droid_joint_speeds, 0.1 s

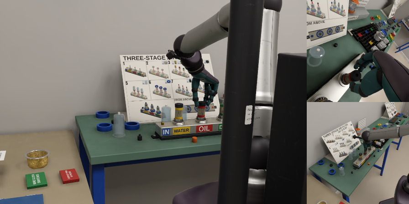R joints 32 18 32 95 -49 66 93, 522 -150 121, -1 1 -100, 25 -97 -1, 34, tips 15 22 124, 24 71 125, 6 71 126, -10 40 65, -22 40 57. Torso joints 585. Base. Camera -508 519 409, 88 -41 -23, -41 -91 2

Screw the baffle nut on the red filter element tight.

[0.62, -0.22, 0.21, 0.22, 0.79, -0.98, -1.97, 0.65, 0.000, 0.000, 0.000, 0.000, 0.000, 0.000, 0.000, 0.000, 0.000, 0.000, 0.000, 0.000, 0.000, 0.000, 0.000, 0.000, 0.000, 0.000, 0.00]
